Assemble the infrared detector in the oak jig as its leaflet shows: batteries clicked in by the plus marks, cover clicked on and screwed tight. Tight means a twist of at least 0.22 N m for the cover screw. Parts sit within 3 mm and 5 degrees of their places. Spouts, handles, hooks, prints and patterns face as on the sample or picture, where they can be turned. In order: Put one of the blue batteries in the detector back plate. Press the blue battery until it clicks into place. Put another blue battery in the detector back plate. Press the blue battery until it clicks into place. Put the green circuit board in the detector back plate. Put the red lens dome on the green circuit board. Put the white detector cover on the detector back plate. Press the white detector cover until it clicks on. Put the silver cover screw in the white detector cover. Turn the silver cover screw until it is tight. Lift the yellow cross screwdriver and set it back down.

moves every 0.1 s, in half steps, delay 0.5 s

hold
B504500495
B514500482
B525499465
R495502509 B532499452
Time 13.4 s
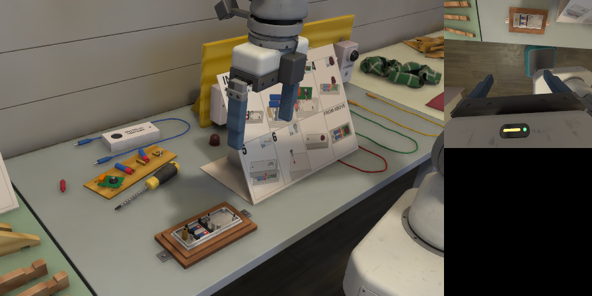C531 R523575388500600501565499576110e610492406

B532500447
B525500452
B512500466
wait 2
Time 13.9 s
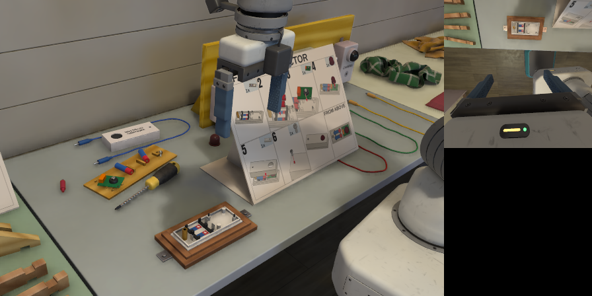C531 R517575398500600501568499574110e607492411

R502498497
hold
hold
R501500498
hold
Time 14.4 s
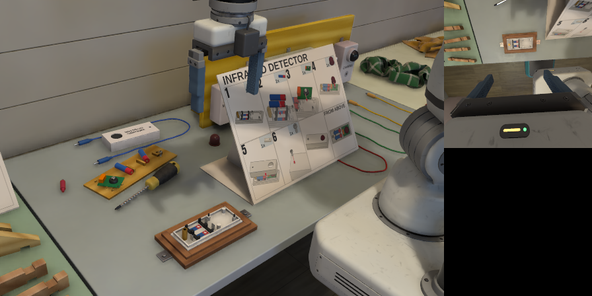C531 R511575413500600501574499567110e600492419

hold
R492506511500500500460 B500500500
R484514525500502500460
R467528548500504500460
R453540567500506500460
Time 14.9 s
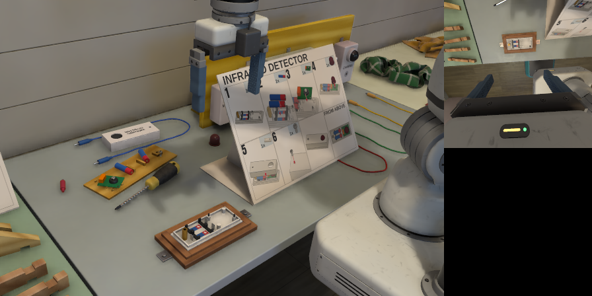C531 R511575413500600501574499567110e600492419

R443552585500508500460
R437556593500508500460
R436558594502508501460
R436560594502508501460
R436562594502506501466
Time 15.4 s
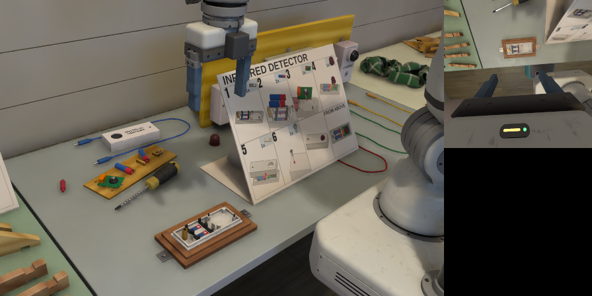C531 R506579420501600500576499566085e596493420

R436564594502506501500
R437564593502508501500
R438566591500508503500
R440568590500508503500
R440570590502508501500
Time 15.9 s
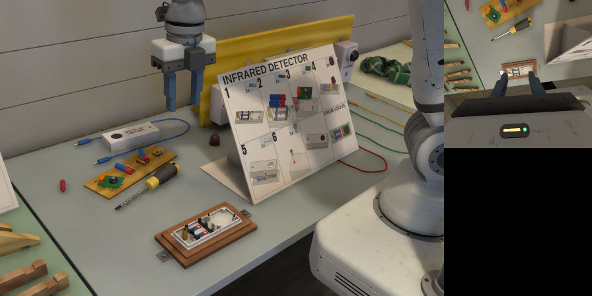C531 R489595444501600500580499560040e575498426

R440570590502508501500
R442570586500506500500
R450568572500504500500
R463566554502504501500
R478552531
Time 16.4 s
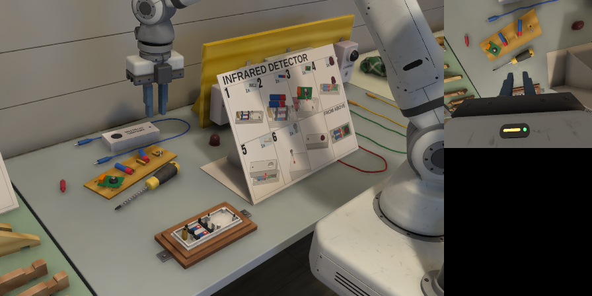C531 R472614471500600500584500554020e549514442

R492536511
R499518502
hold
hold
hold
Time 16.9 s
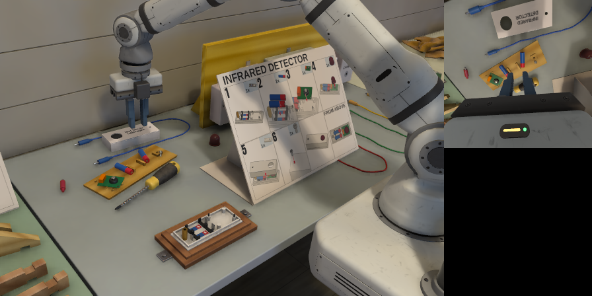C531 R461630487501600500587499550020e537529452

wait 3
R503514502500502500500
R505530506500504500500
R510546510500504500500
R511550513499504502500
R510544510499504502500
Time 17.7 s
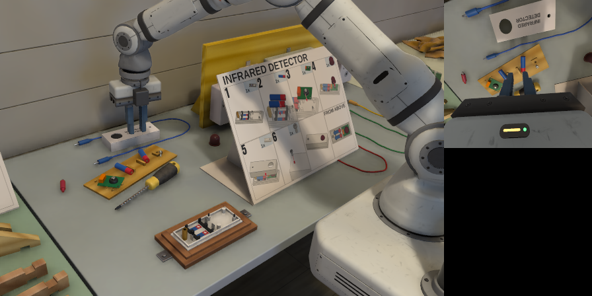C531 R460634488500600500587500550020e535532453

R509536509
R505520506
hold
hold
hold
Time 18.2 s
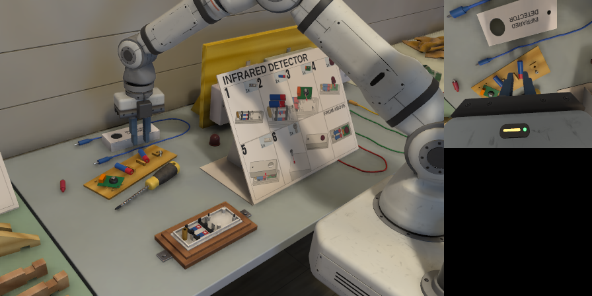C531 R462644490500600500588500547020e533535455

hold
R501500498
hold
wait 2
R500506500
R500514500
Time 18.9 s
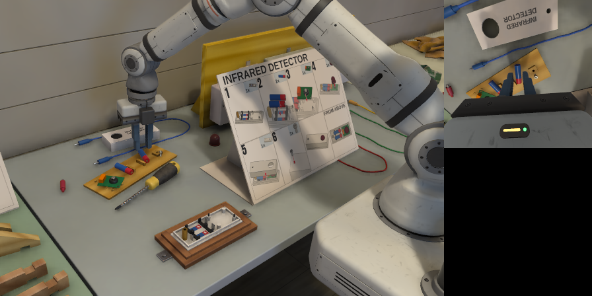C531 R463647491500600500588501547020e532537457

R500520500501502498500
R500520500
R500518500
R500514500
hold
hold
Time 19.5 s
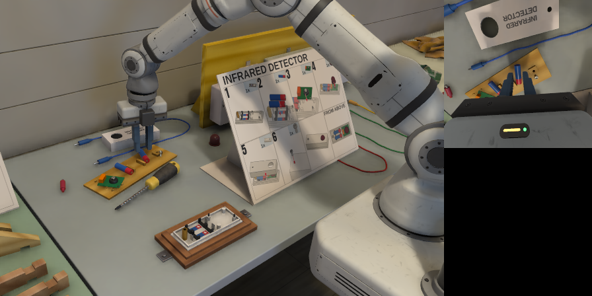C531 R463649491500600500588500547020e532538457

R501500498500500500480
hold
R500500500
hold
hold
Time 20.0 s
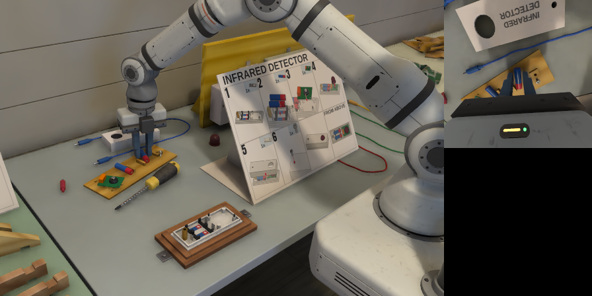C531 R463653491500600500589500546020e531540458

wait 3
R500482500
R501464498500498500500
R507440490500492500500
R514426478500484500500
R527432450500466500500
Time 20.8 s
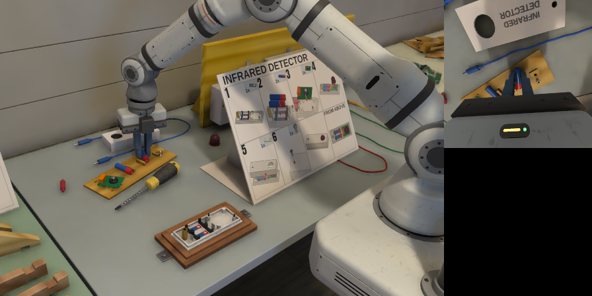C531 R463653491500600500589500546013e531540458

R541450423500448500500
R552466405500434500500
R558474396500428500500
R561480393500426500500
R559482392500426500500
